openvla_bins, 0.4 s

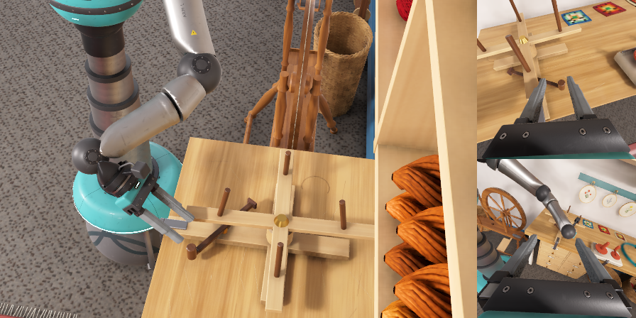R -460 -135 1103, 91 26 32, 9 64 -77, 80. L -112 135 1221, 73 62 30, -35 71 -61, 43. Camera 1905, 2 -65 -76

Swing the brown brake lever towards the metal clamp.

128 128 128 128 128 128 255 135 158 143 129 128 124 136
